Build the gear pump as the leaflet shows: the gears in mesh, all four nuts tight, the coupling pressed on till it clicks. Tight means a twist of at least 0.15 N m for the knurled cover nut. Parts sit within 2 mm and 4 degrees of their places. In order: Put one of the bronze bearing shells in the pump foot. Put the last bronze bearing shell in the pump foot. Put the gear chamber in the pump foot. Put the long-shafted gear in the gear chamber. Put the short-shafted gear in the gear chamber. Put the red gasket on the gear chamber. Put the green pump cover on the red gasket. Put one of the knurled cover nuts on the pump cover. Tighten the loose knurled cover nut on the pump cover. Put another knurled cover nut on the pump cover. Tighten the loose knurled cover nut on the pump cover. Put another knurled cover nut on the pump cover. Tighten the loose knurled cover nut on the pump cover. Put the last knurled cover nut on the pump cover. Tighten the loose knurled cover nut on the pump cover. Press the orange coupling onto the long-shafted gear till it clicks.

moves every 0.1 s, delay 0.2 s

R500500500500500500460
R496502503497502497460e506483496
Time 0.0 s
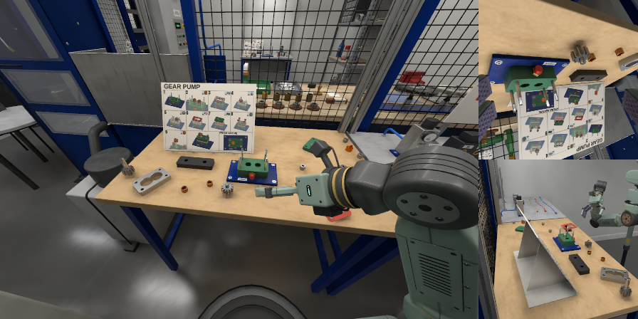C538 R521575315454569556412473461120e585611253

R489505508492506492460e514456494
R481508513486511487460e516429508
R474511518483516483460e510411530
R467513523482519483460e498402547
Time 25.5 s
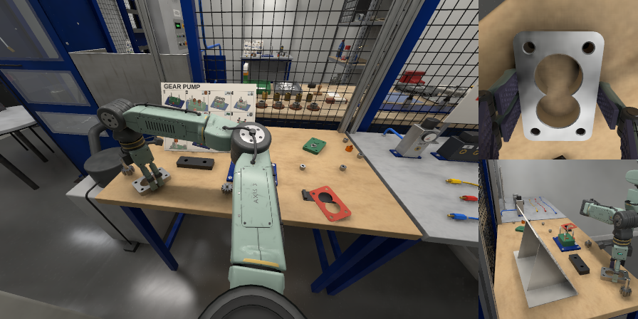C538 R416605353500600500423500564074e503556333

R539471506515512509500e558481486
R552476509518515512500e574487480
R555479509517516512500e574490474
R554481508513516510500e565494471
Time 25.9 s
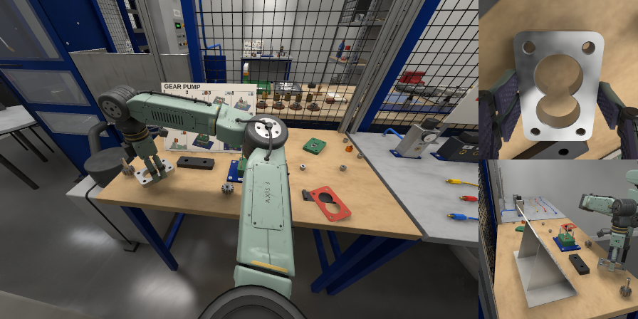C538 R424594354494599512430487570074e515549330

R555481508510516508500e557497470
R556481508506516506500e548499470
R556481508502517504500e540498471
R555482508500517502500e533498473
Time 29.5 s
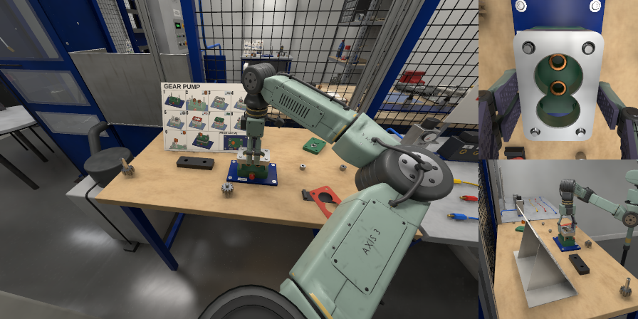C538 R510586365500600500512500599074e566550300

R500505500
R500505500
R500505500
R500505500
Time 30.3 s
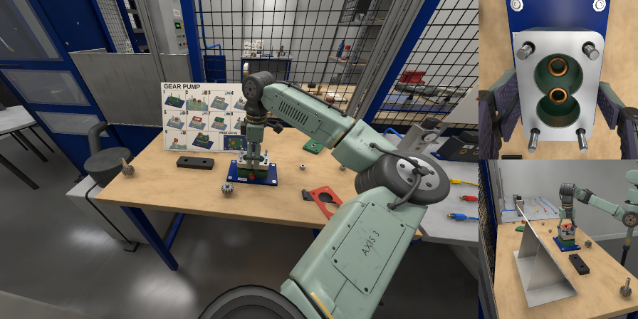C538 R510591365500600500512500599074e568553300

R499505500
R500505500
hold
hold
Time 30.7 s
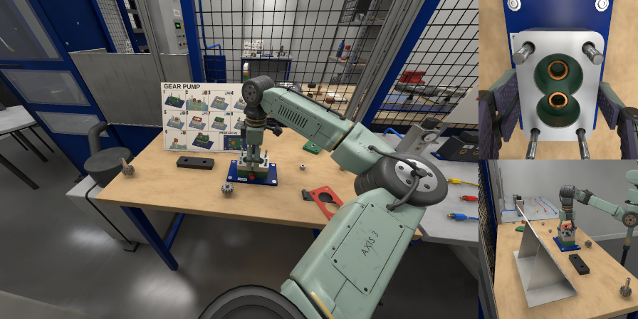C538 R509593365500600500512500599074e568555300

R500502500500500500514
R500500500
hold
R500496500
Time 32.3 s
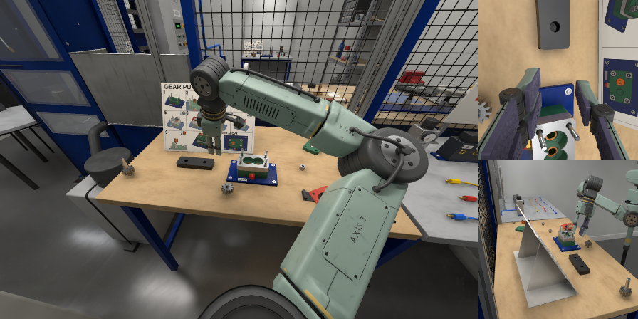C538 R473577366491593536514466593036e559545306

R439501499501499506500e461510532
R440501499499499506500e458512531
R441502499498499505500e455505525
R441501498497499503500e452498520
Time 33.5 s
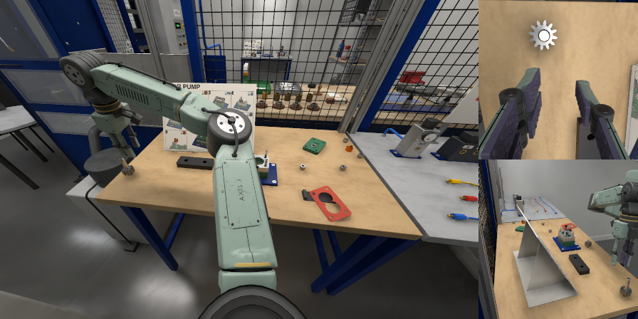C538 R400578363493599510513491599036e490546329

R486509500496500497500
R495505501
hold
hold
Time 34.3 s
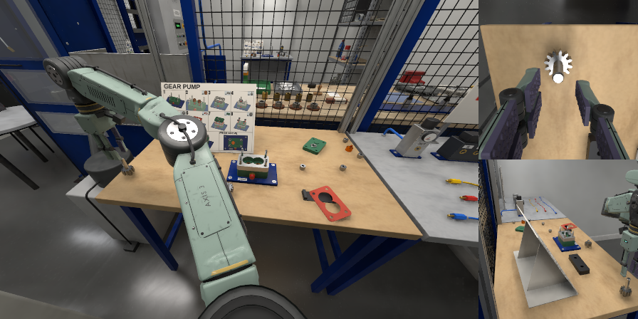C538 R390582363500600500513500599036e467548324

R500523501500500500486
R500514500
hold
hold
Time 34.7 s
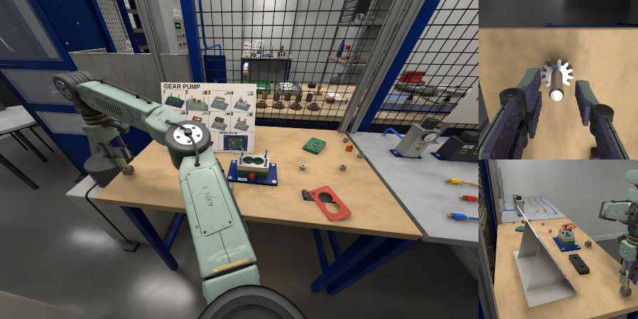C538 R390590363500600500513500599033e468552326

R500499500500500500478
hold
hold
hold
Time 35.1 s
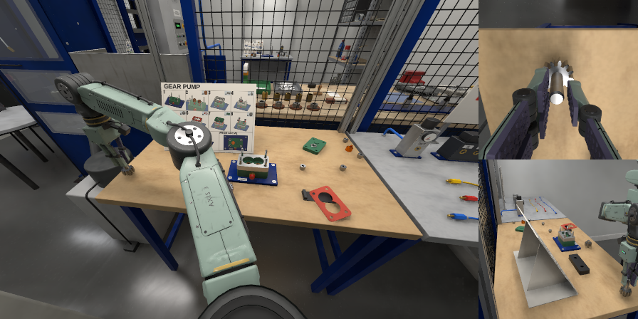C538 R389591363500600500513500599015e469553326

hold
hold
R500498500
R501487500
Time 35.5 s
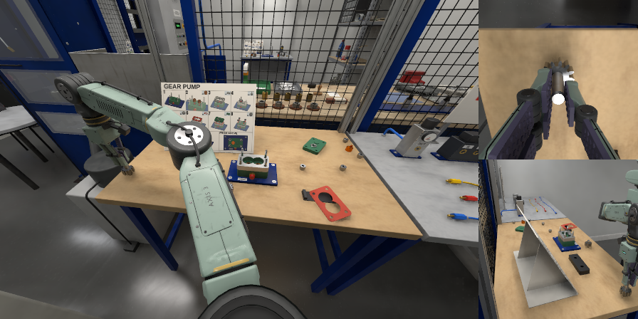C538 R389591363500600500513500599012e469553326

R504476500502500501500e504485496
R518473501507499504500e533481504
R535479502512499507500e563484512
R549484503514498510500e585487512
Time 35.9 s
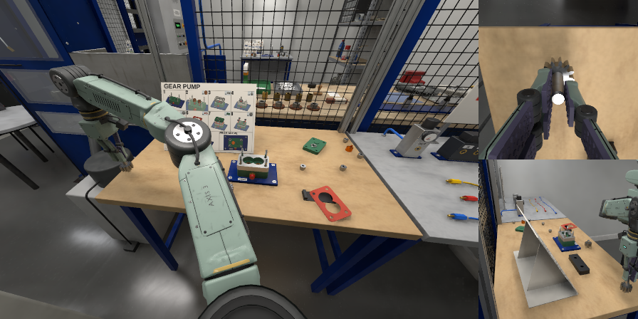C538 R391585363499600502513498599012e469550325

R553489502515497511500e587496507
R555491502515497509500e582508503
R556491502515498508500
R556490502512499505500
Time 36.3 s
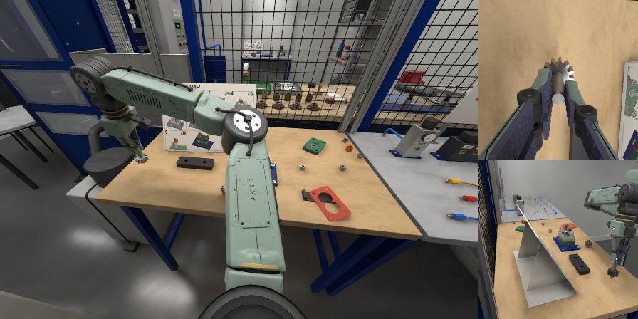C538 R410579364485596523511478597012e499545330

R556491501508499501500
R557492502505498498500e550502483
R557492502503499496500e544500481
R556491502502499494500e538499481
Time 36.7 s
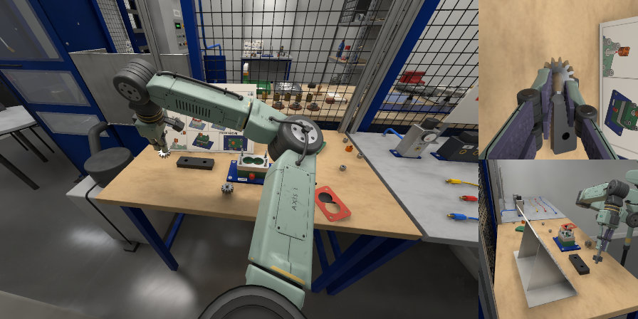C538 R433576365479590538510464593012e527549327

R556491501501499493500e536500480
R557492502499499493500e534500479
R557492501497499494500e532497476
R557492501493499494500e528496477
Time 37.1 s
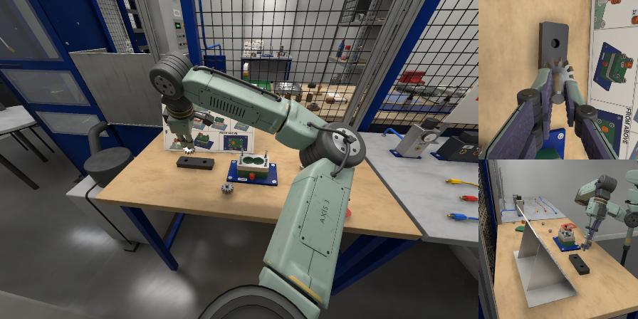C538 R456572366485590540506460592012e544549319

R558491501490498494500e523497480
R557492500486498494500e515499486
R557492500483498494500e510497489
R555493500482498494500e506491489
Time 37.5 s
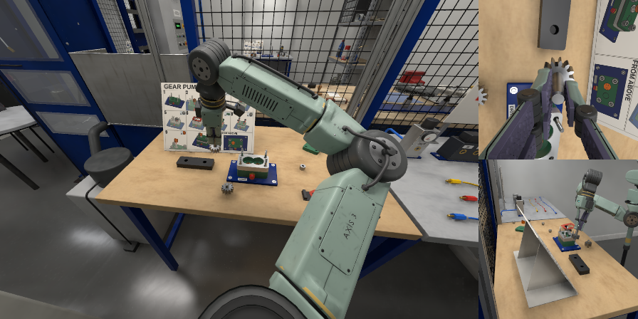C538 R479569366492595530501470595012e556548310

R551494500483498495500e503485489
R539502500486498496500e502485489
R524512500491499497500e503494493
R512520500e506504496
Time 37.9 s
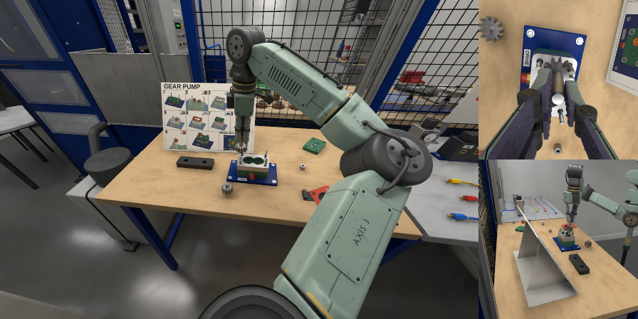C538 R501567366498600506497494600012e559545305

R504522500e507510499
R500515500e504507500
R500506500e502503500
Re500501500
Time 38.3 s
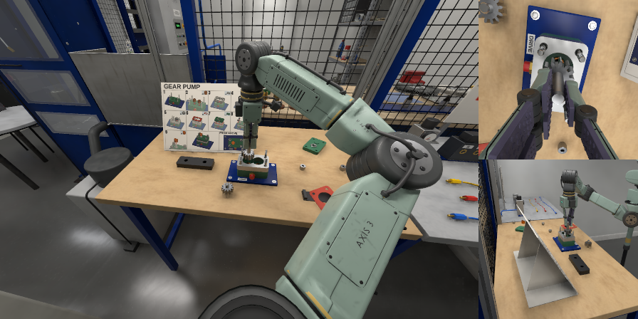C538 R505575366500600501496499600012e562546303

hold
hold
R500500500500499500500
R500502500
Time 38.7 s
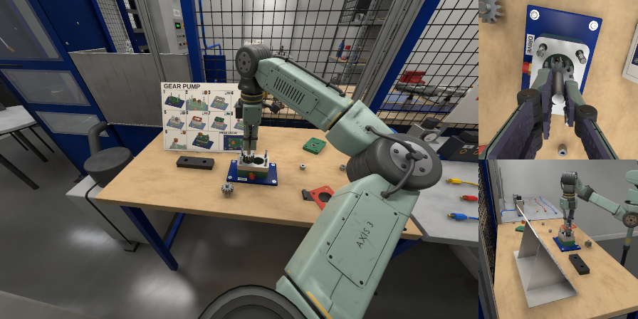C538 R505575366500600500496500600012e562546303

R500503500500498500500
R500503500
R500503500
R500504500
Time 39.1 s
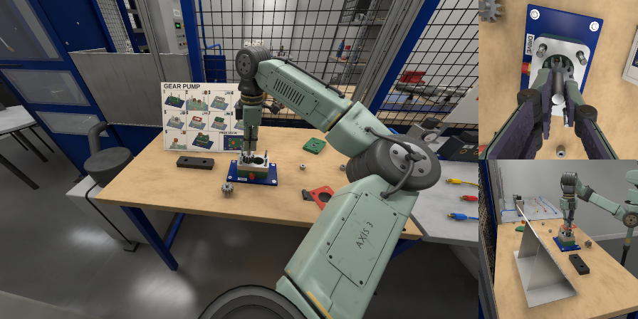C538 R505577366500600500494500600012e562547303

R500505500
R500504500
R500504500
R500504500
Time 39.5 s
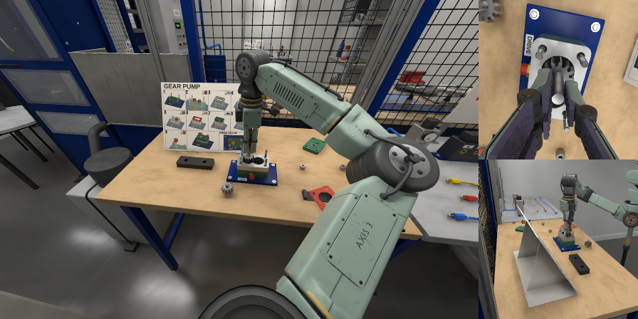C538 R505579366500600500494500600012e563548303

R500505500
R500504500
R500504500
R500504500e501500499
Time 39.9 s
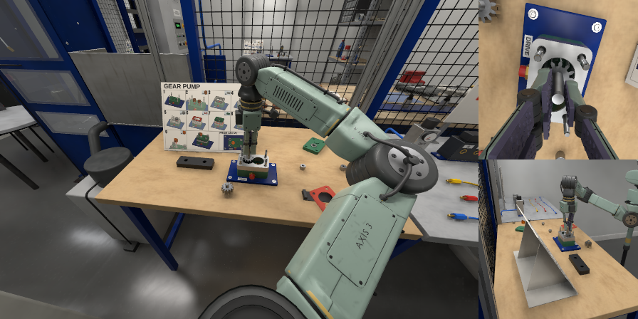C538 R505581366500600501494499600012e563549303

R500505500e501500499
R500504499e501500499
R500503500e501501500
R500501500
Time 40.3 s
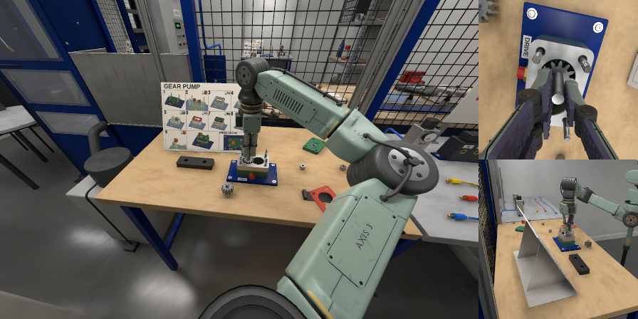C538 R505583366500600500494500600012e564550303

hold
hold
R500501500499500500514
R500500500499500500512
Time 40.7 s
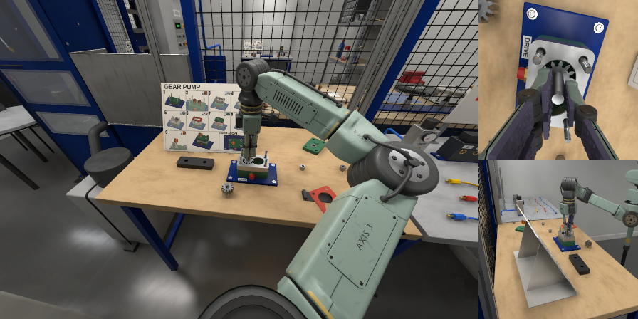C538 R505583366500600501494499600012e564550303

hold
R500497500
R500485500
R498474498501500500512
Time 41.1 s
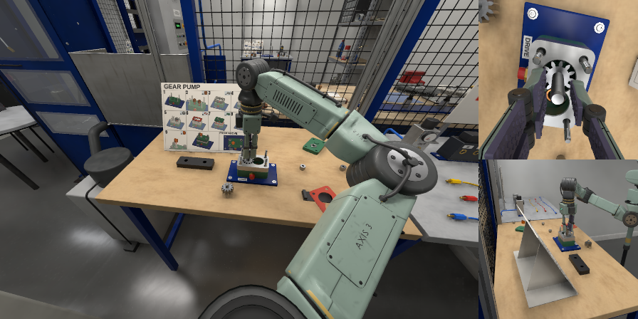C538 R505583366500600500494500600024e564550303

R490475487506501500500e501485490
R481486475509503500500e508488483
R475504465508504501500e511496484
R471520461504504501500e510502489
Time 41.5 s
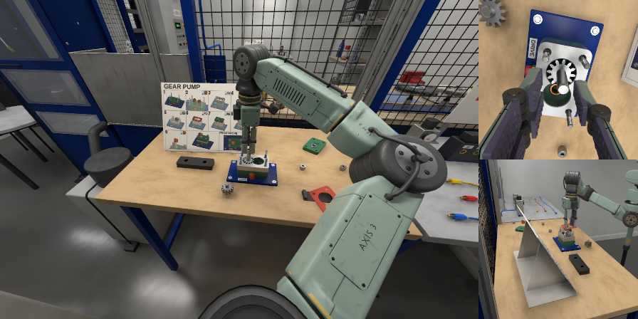C538 R503575363500600505495495600035e563546302

R471530459497504501500e504504497
R472530461492504501500e499505505
R479528471491503501500e497506508
R487524482493502500500
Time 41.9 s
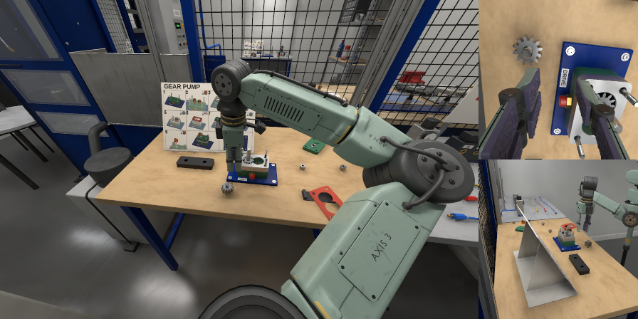C538 R491582347500600508501492600036e566545297

R495514492496501500500
hold
R500500500
hold
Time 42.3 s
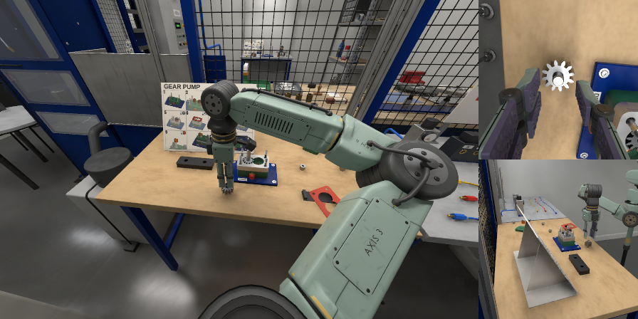C538 R487590340500600500503500600036e565548300

R500502500
R500507501
R500513501
R500516501
R500515500500500500485
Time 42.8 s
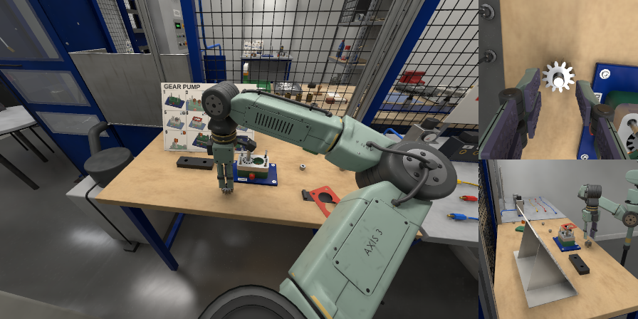C538 R487592340500600500503500600036e566548300

R500509500
hold
hold
hold
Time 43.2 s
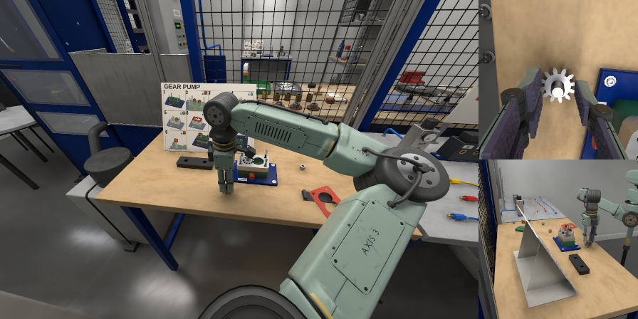C538 R487597340500600500503500600031e566551301

hold
R500500500500500500479
hold
hold
hold
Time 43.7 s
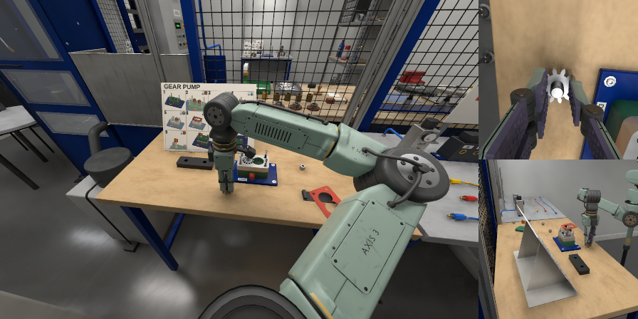C538 R487597341500600500503500600021e566551301

hold
hold
hold
hold
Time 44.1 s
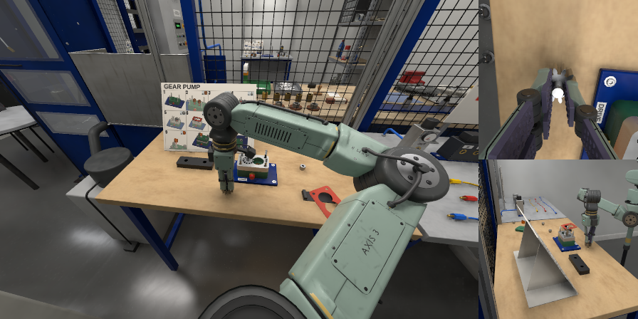C538 R487597341500600500503500600012e566551301

R500498500
R501486501
R503472503501498500500e498487495
R513462512507493500500e502487489
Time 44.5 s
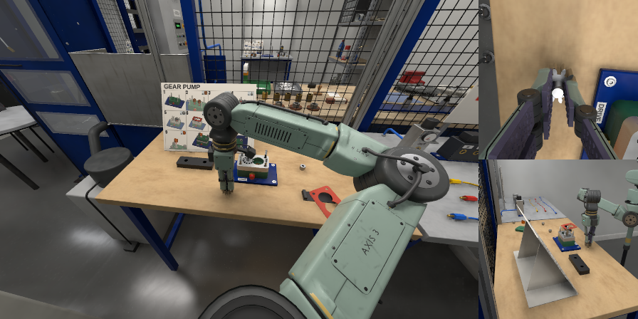C538 R487597341500600500503500600012e566551301

R524459521512487500500e508493485
R532459528511483499500e509498487
R534462531507482497500e504498494
R536467533501481496500e498499502
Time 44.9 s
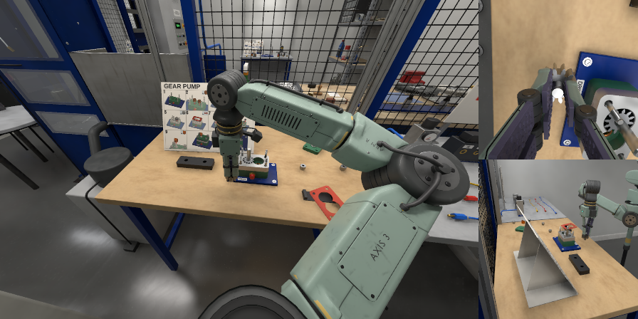C538 R492583345499600509493491599012e568547297

R537473533496480496500e493491504
R533489529491481498500e491489505
R527505523489484499500e491496509
R517520514492490499500e497508508
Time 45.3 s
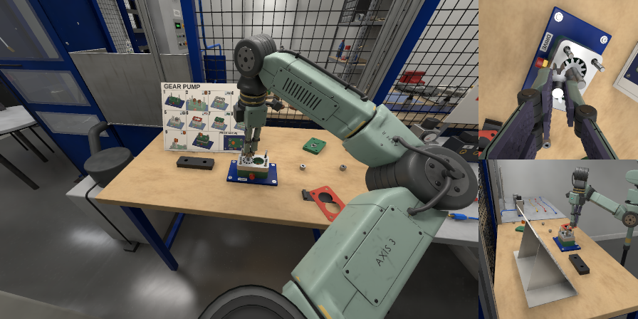C538 R506569358499599511467489594012e568546296

R507526507e503512504
R501527501e506506497
R500523500500500500500e505498493
R500515500e502496494
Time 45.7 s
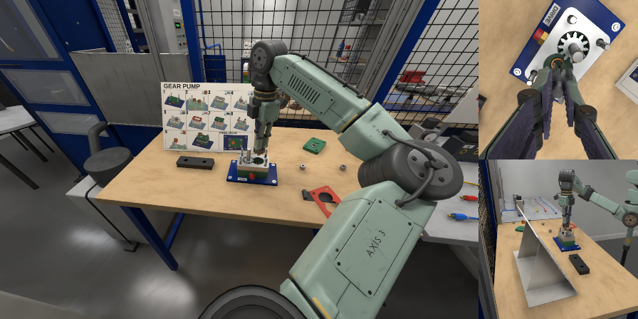C538 R514575365500600500453500588012e566548299

hold
hold
hold
hold
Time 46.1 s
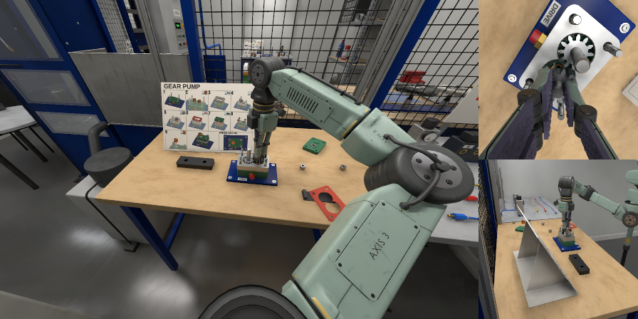C538 R514582365500600500453500588012e567547297

R500501500
R500502500500501500500
R501503500
R501503500
R500504500
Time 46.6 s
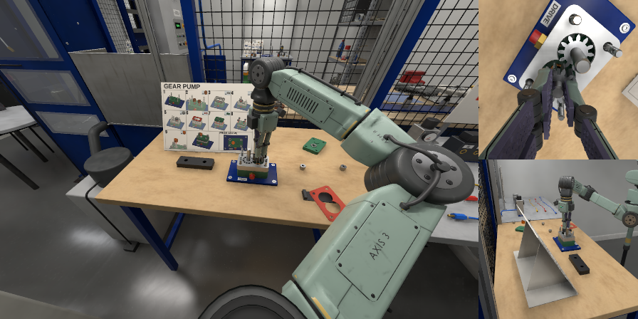C538 R514582365500600500453500588012e567547297

R500504500
R500504500
R500504499
R500505499
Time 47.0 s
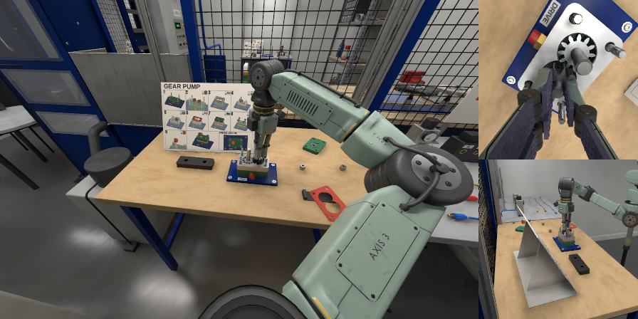C538 R514584365500600500453500588012e568548297

R500505500
R500505500
R500504500
R500504500
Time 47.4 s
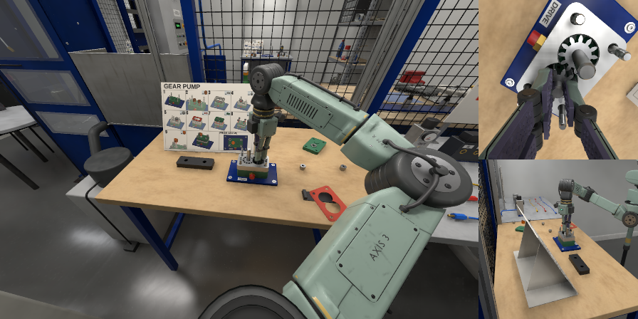C538 R514586365500600500453500588012e569549297

R500504500
R500505500
R500504500
hold
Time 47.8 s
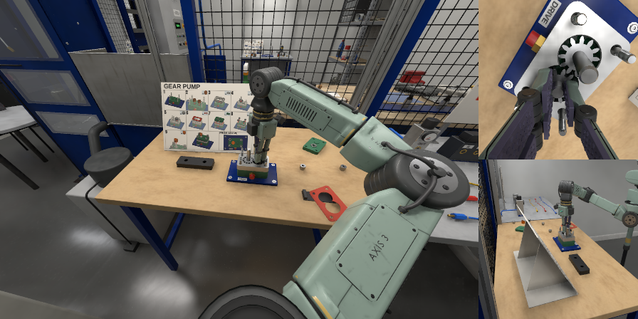C538 R514588365500600500453500588012e569550297

hold
R500500500500500500515
R500500500500500500509
hold
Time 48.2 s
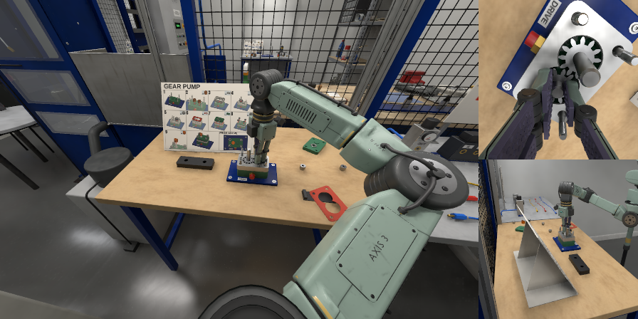C538 R514589365500600500453500588012e569551297

R500497500
R500487500e497490499
R500474499500500500540e494484499
R504462497503501499540e496480493
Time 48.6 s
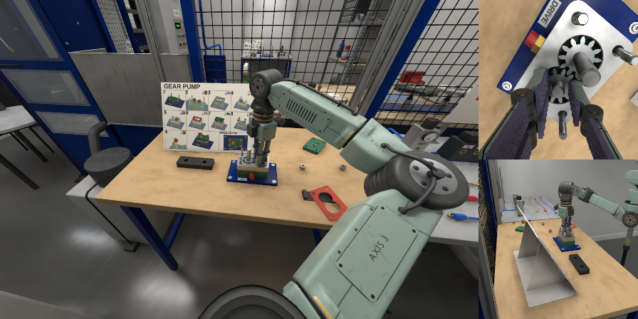C538 R514589365500600500453500588021e569551297

R511459493507502498540e502481483
R526478486516503496540e521492460
R539501477524505493540e537507438
R545517472523506493540e540520431
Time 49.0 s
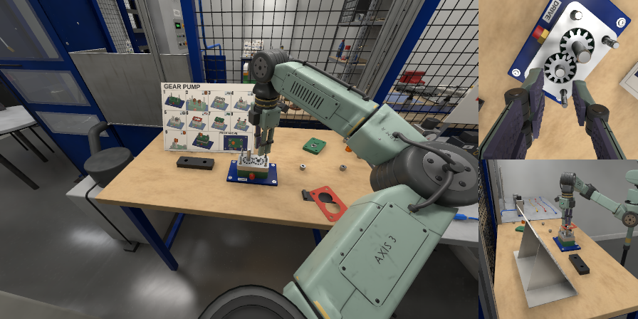C538 R516575364501600505454496589033e568544294

R545520471517506494540e532524436
R544522472509505496540e522523445
R544522472503505497540e515520451
R544522470498506497540e510517457
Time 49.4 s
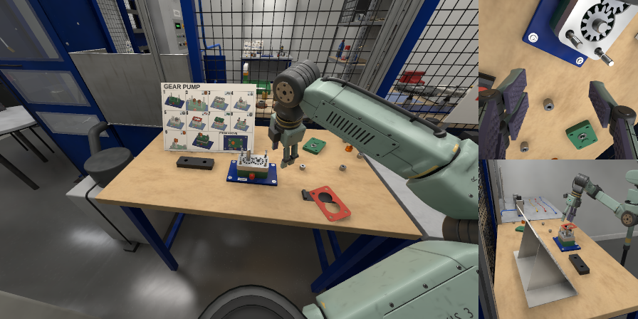C538 R533579353511593534460473588068e583550268

R543522470493507498534e507515465
R544523469488507499500e503509473
R543522470485507500500e498494475
R540521472483507500500e495482480
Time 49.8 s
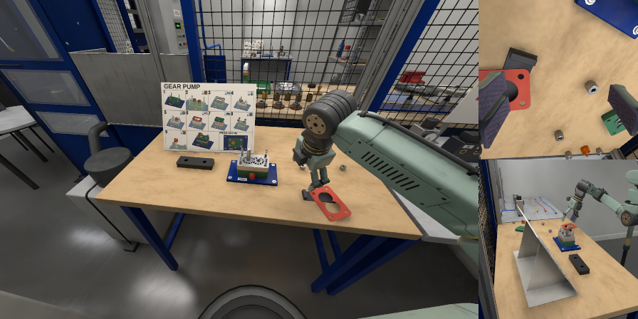C538 R551588341518593532466475591103e588558249

R532519478485506500500e496485489
R519520487490503500500e499497497
R509521494
R502513499
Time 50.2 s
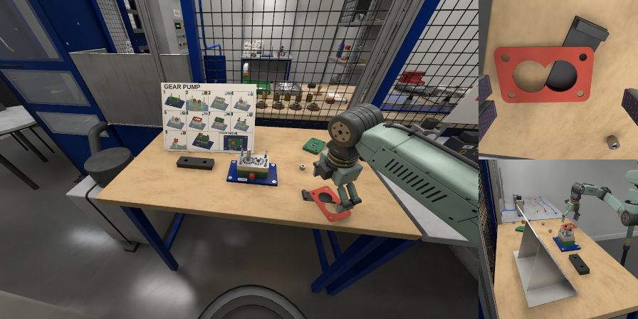C538 R568597330519598511475495597120e587555241

hold
R499500500
hold
R500501500
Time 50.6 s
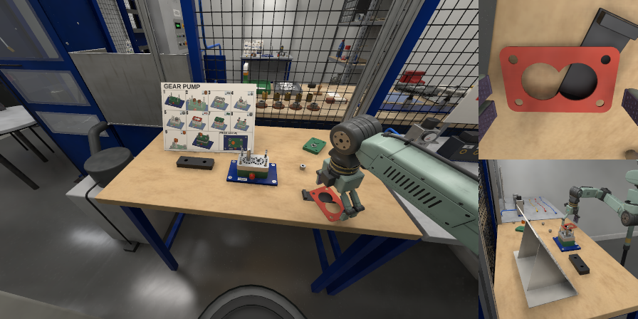C538 R570602329519598506475499597120e587556240

R500506501
R500512501501500500500
R499514501502499500500
R499513500502499500500
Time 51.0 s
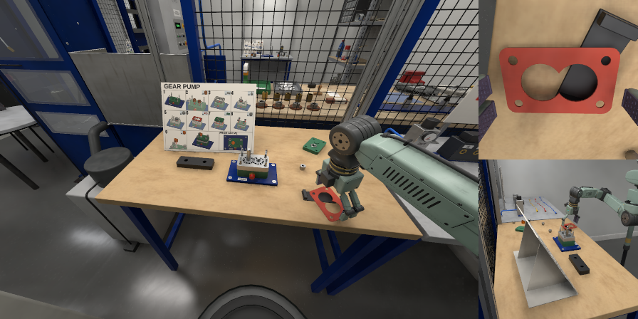C538 R570603329520598506475499597120e588557241

R500507500
R500503500501500500494
hold
hold
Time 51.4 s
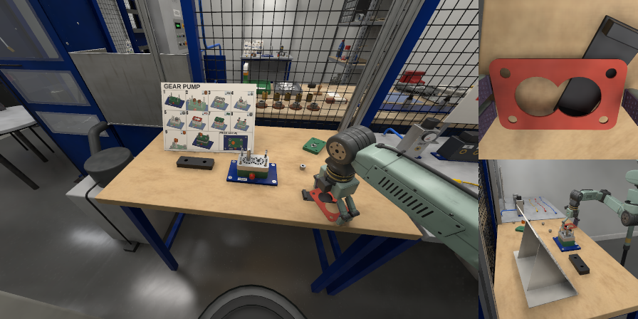C538 R569608329520598509474497597120e588560240

hold
R500499501
R500489501500499500497
R497477502500498500500e497486503
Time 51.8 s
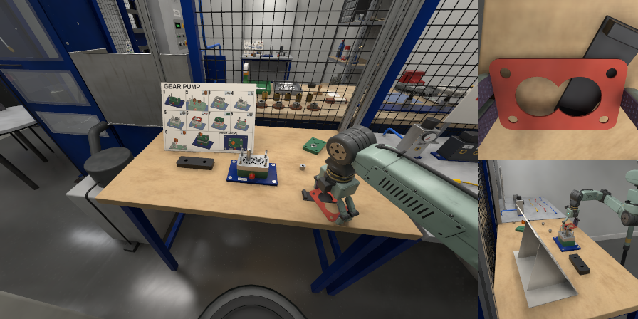C538 R569608329520598509475496597116e588560239

R485468507498492501500e496481513
R472467513496485501500e495480527
R461471518494479502500e495483536
R457474520494476502500e494486540
